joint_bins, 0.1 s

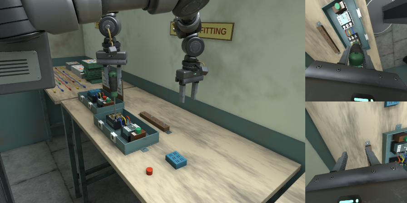R joints 102 9 -123 71 -64 20 60, 618 -149 982, 0 0 -100, -100 -7 0, 54. L joints 112 -1 -106 123 -65 10 90, 365 18 1044, 0 0 -100, -85 53 0, 34. Torso joints 803. Camera 73 -736 1272, 50 78 -36, 85 -53 2

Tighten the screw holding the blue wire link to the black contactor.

128 128 128 128 128 128 128 126 127 128 129 128 126 127 171 1 128
